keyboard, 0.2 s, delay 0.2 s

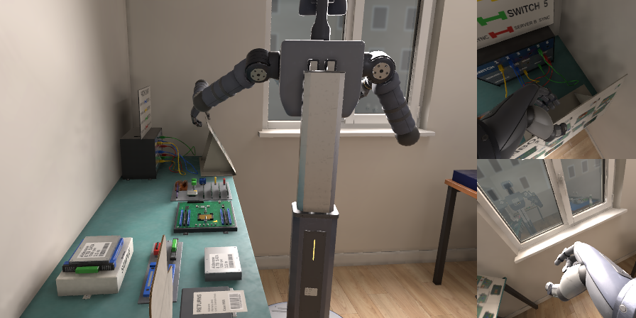R 543 139 1870, -71 58 41, 50 0 87, 26, tips 15 19 124, 15 75 125, 7 44 74, -10 40 66, -21 39 60. L -189 302 2057, 48 75 45, 86 -51 -8, 39, tips 15 -20 124, 20 -74 125, 4 -74 125, -12 -75 122, -28 -76 109. Base. Camera 577, 0 25 97, 100 -1 0

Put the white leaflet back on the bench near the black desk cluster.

L> a2 r2
